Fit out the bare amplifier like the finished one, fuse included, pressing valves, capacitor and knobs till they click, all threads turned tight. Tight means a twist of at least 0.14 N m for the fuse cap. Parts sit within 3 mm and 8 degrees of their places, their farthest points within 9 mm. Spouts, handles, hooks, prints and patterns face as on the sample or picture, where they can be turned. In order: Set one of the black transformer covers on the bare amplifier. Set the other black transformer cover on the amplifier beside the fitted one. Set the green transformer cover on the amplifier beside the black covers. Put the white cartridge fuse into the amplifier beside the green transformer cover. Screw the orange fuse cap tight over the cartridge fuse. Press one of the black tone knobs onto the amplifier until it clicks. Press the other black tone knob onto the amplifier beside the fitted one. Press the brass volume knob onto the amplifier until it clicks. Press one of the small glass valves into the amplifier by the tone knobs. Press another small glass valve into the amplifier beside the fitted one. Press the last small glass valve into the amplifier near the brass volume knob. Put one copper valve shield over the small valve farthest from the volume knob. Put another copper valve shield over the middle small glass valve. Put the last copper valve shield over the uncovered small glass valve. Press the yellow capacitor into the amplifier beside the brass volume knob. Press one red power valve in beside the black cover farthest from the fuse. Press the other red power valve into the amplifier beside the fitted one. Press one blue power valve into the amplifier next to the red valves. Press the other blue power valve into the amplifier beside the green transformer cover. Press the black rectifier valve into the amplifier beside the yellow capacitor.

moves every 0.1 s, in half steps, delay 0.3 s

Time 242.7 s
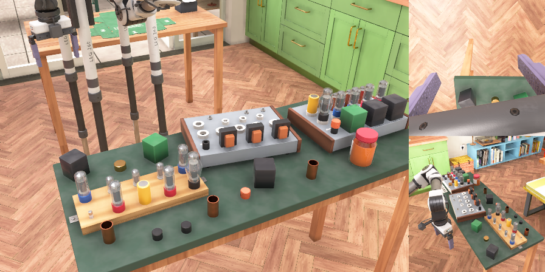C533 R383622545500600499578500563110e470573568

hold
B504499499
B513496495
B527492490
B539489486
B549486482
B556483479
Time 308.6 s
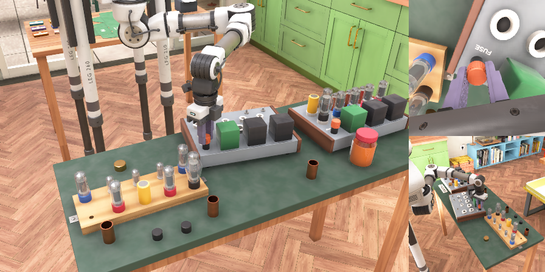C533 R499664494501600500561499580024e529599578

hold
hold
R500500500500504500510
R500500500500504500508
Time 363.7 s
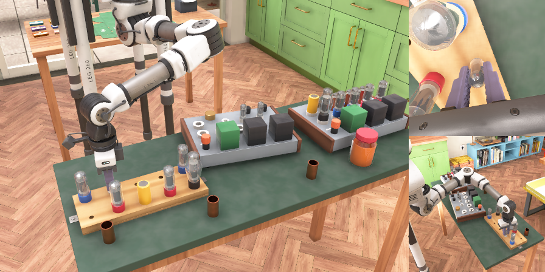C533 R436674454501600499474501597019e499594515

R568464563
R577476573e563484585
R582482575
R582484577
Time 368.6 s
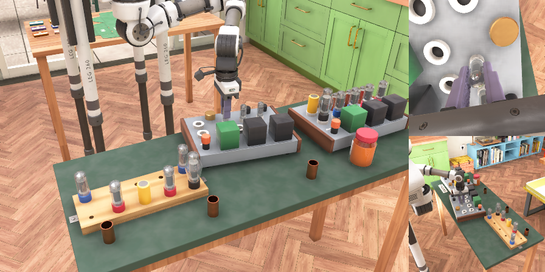C533 R515663529501600500474500597019e520589618

hold
hold
hold
hold
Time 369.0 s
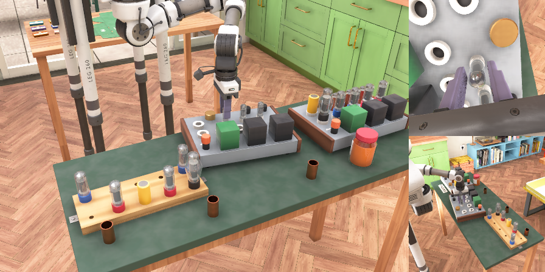C533 R515663529501600500474500597030e520589618

R503474499
R503444499
R506418496
R510404491500500500518
R522404481
R533414470
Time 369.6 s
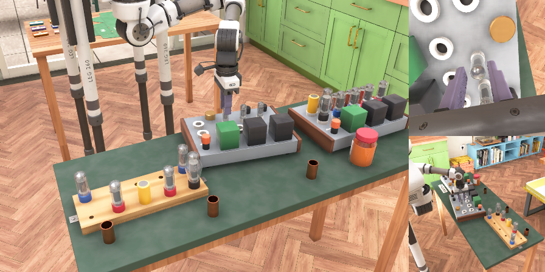C533 R515657529501600500474500597030e519586618

R550444453
R566478442
R572512436
R573532434
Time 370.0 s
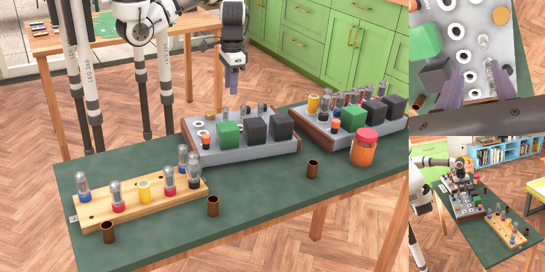C533 R519639526501600500474501597038e518578615

R573542434
R575544435
R574544437
R572542436
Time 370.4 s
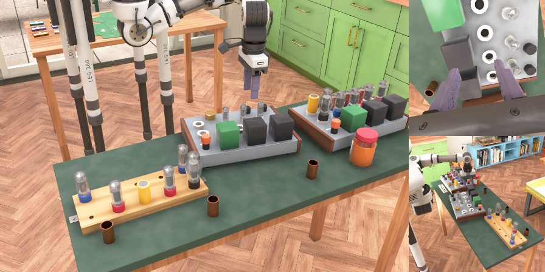C533 R535637512500600500474500597048e523580601

R573542434
R573544434
R573546434
R572548436
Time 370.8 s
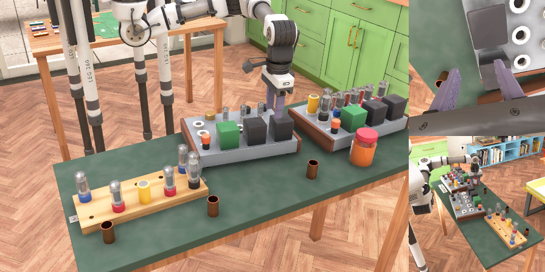C533 R550645499500600501474500597048e527586585

R567558443
R558566450
R539564466501500498500
R522554481
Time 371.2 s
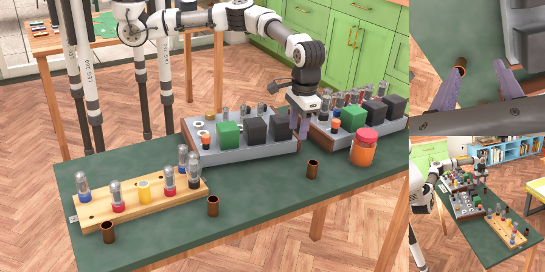C533 R566654485500600501474499597048e527594566

R511532494
R503512499
hold
hold
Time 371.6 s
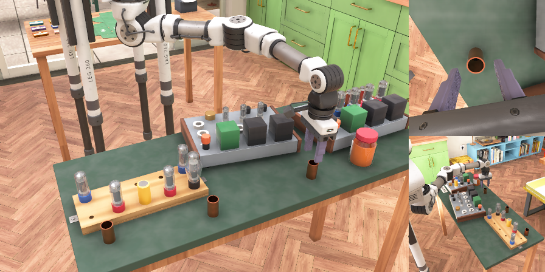C533 R575667477500600501474499597048e524603551

R503516499
R504532500
R502538501
R502532501500500500460
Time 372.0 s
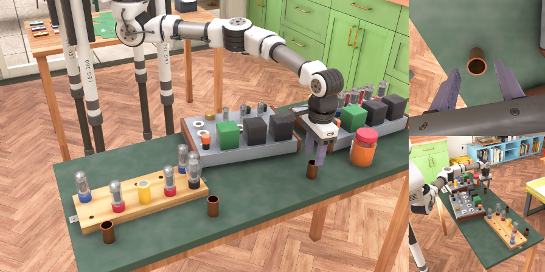C533 R575669477500600501474499597048e524604551

R500520500500500500460
R500508500500500500460
hold
hold
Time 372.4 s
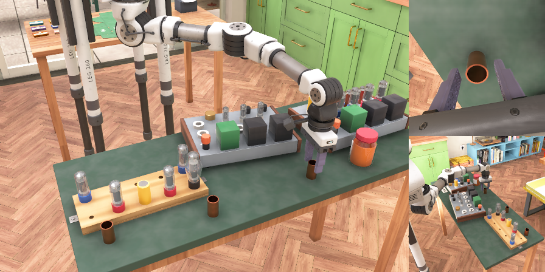C533 R576675477500600501474499597048e524607550

R500502500500500500466
hold
hold
hold
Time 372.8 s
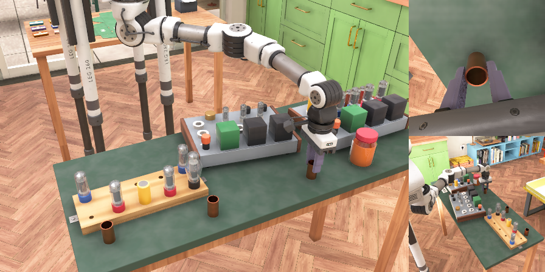C533 R576676477500600501474499597028e524608550

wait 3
R500474500
R499446502
R497416507
R492400514
R487394523
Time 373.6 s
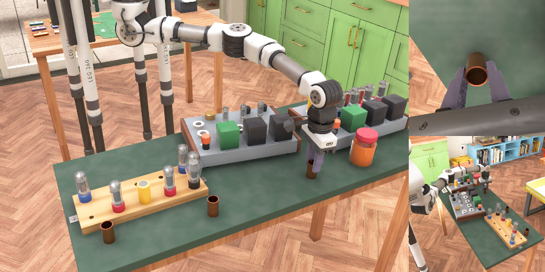C533 R576676477500600501474499597027e524607550

R481402538
R471420557
R463440573
R458464587
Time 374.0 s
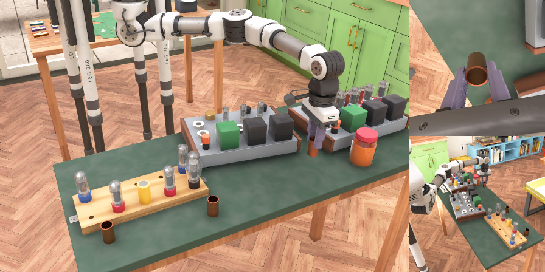C533 R574655480501600501474499597027e525596556

R452482595
R449494598
R449496598
R450496596
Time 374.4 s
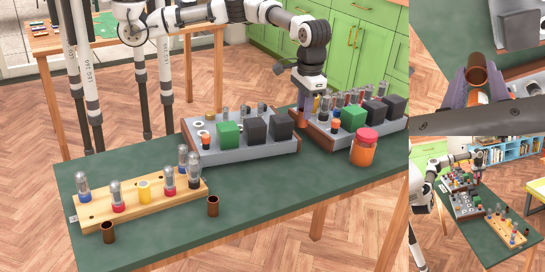C533 R568642492501600501474500597027e527587575

R451496597
R451498597
R453500593
R461510573
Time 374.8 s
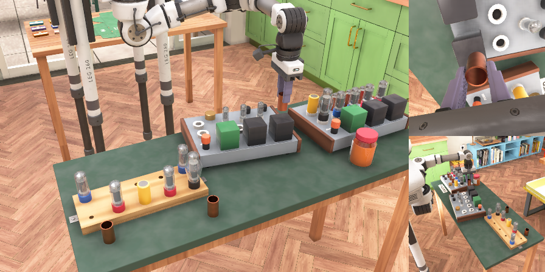C533 R556640515501600501474500597027e524583600

R474518550
R488516525
hold
hold
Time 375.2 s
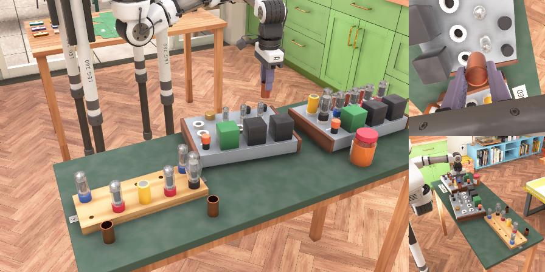C533 R547640533501600501474500597027e517582619

hold
R500516500
R500534500
R500542500
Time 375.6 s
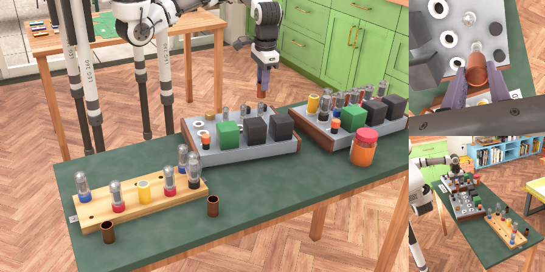C533 R544642537501600501474499597027e516583623

R500540500
R501538498
R500540500
R500540500
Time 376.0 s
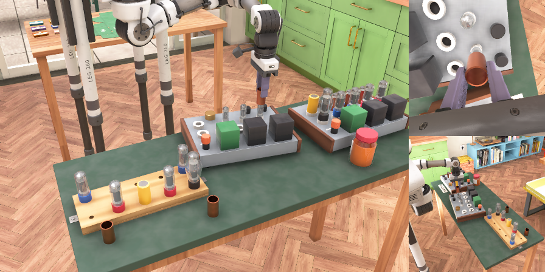C533 R544649538500600501474499597027e517586623

R500538500
R500536500
R500532500
R500518500
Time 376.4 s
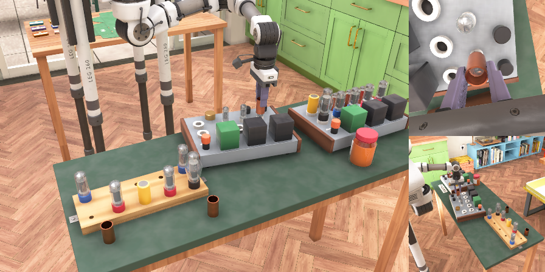C533 R544657537501600501474499597027e518590623

hold
R500502500
hold
R500502500500500500511
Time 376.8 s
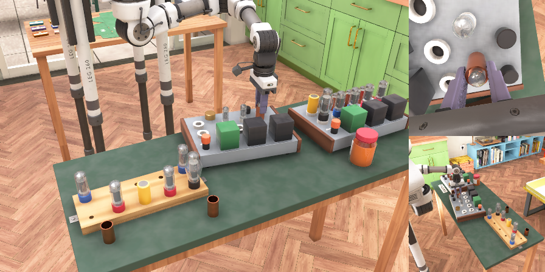C533 R544663537501600501474500597027e518593622

hold
hold
hold
hold
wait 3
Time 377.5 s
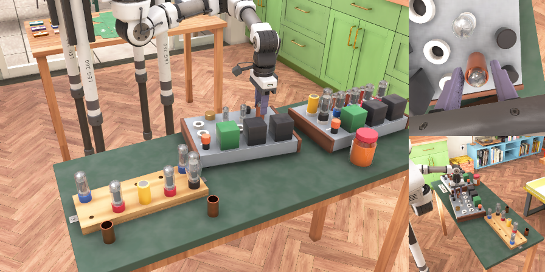C533 R544663537501600501474499597038e518593622

R499472497
R498442495500500500510
R495418485
R488410472
R478424446
R467450425
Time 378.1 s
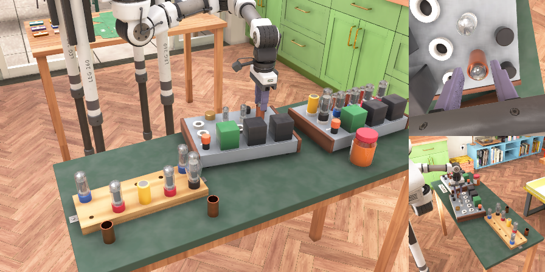C533 R544657537501600501474500597038e518590622

R462484410
R462508404
R461522403
R460526405
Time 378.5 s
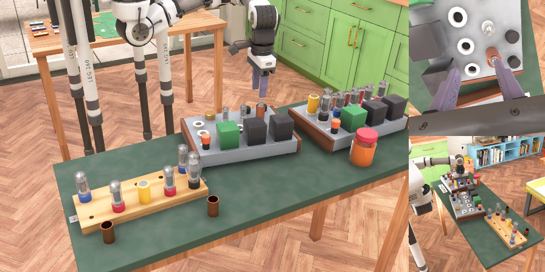C533 R541642528501600500474500597048e520582614

R460526405498500499500
R461526403
R461526403
R460526405
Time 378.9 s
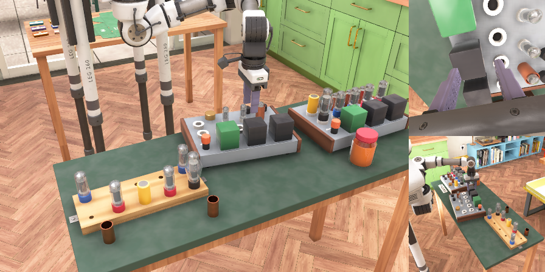C533 R532644508501600501474499597048e525583594

R460526405
R460526405
R460524405
R460526405
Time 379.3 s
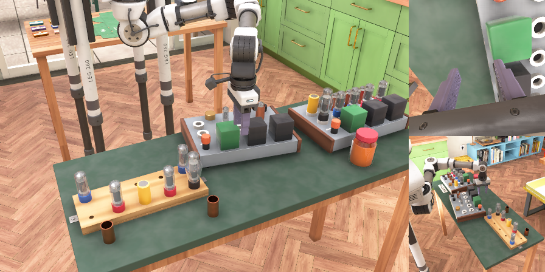C533 R523650484501600500474500597048e527586574

R460526405
R460526405
R461532407
R465538413
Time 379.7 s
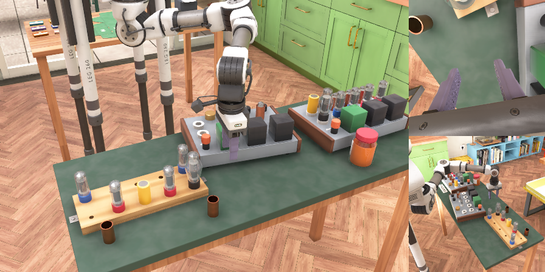C533 R514656463501600500474500597048e523590552

R475544439
R486542464
R497526486
hold
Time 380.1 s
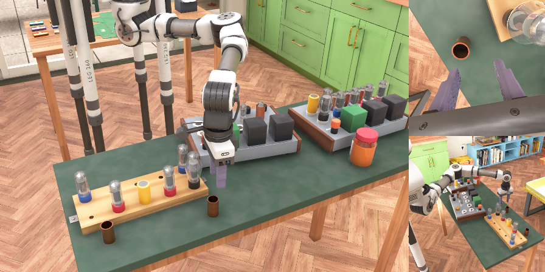C533 R506663444501600501474500597048e514596532

hold
hold
R500500500
hold
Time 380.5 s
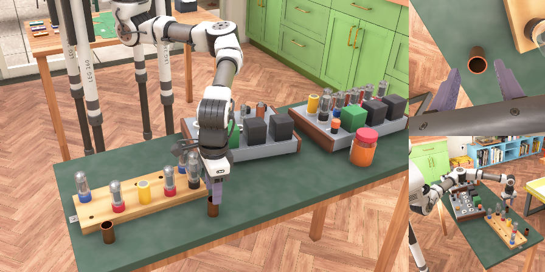C533 R504669439501600500474500597048e512599528

R500508500
R499524502
R499536502
R498536499
R501524498500500500460
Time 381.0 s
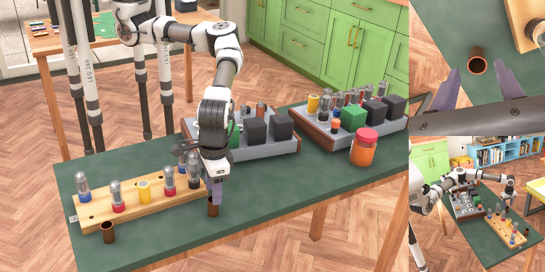C533 R504670439501600500474500597048e512600528

R500512500500500500460
R500504500500500500460
R500502500500500500460
hold
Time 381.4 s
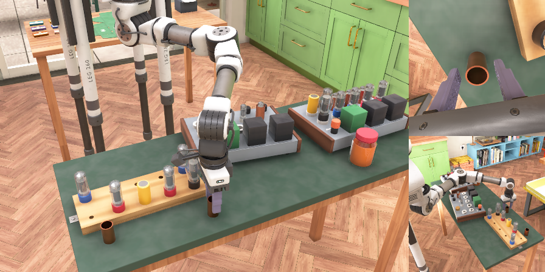C533 R504676439501600500474500597048e512603527

hold
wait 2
R500476500
R501448503
R502420507
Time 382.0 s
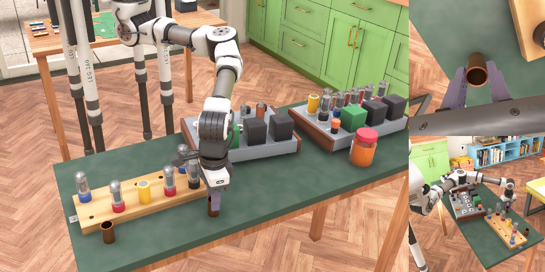C533 R504676439501600500474500597028e512603527

R504404512
R506400522
R510406536
R515420555
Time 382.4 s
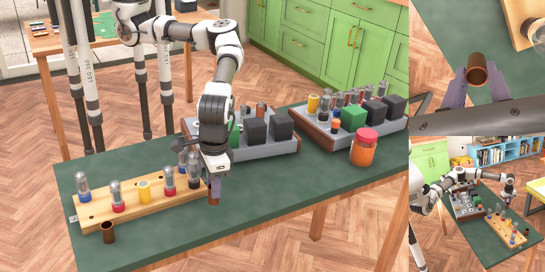C533 R504667439501600500474501597028e512598529

R521436573
R524460587
R527480596
R527494601
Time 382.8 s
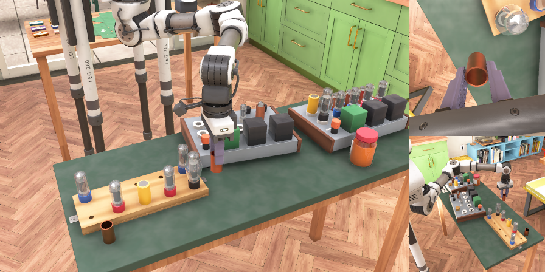C533 R507645449501600499474501597028e515587537

R529496602
R529498602
R527498601
R528498599
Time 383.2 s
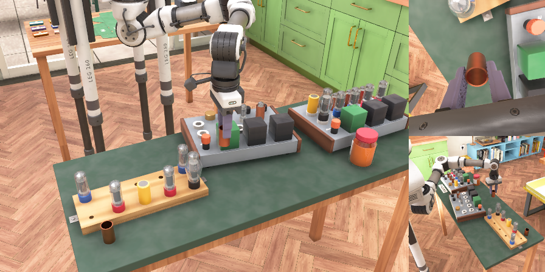C533 R512641467501600499474501597028e523582557

R530498600
R529498602e493492600
R527498601
R528496599
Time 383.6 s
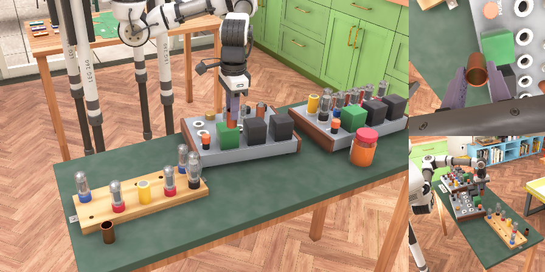C533 R518640489501600500474501597028e526581579

R528498599
R527500601
R527500596
R520510574
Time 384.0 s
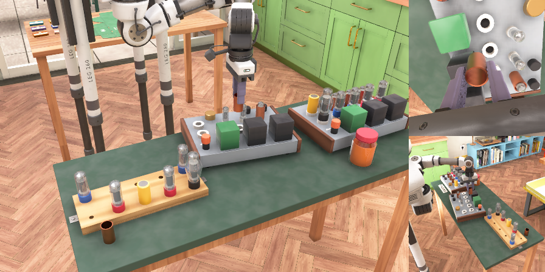C533 R525639513501600500474501597028e523580601

R513518548
R506514522
hold
hold
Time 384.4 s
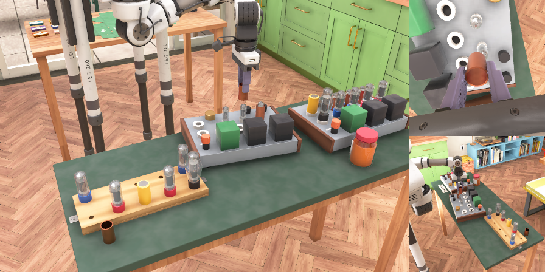C533 R529641532501600500474500597028e517582620

hold
R500518500
R500534500
R500542500
R500540500
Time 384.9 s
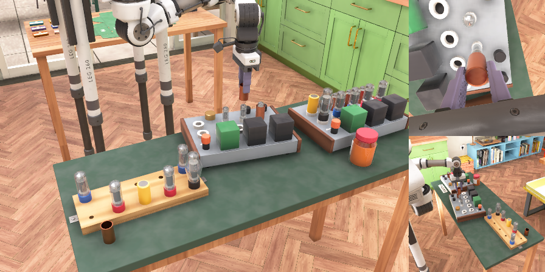C533 R530642533501600500474500597028e516583622

R498538499
R500538500
R501538498
R500538500
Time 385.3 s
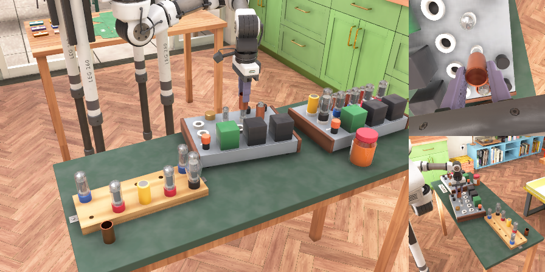C533 R530650533501600500474500597028e517587622

R500536500
R500532500
R500518500
hold
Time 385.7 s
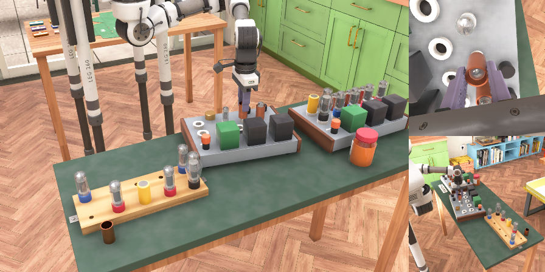C533 R530659533501600500474500597028e518591622

R500502500
hold
R500502500500500500511
hold
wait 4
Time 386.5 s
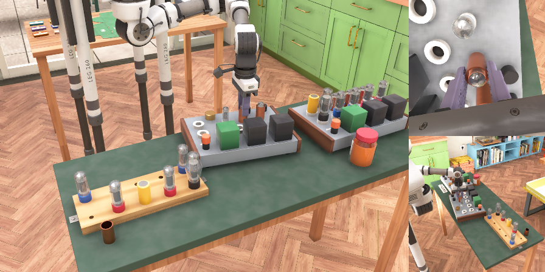C533 R530663533501600500474500597028e519593622

hold
hold
R498472499
R497440497500500500509
R490416487
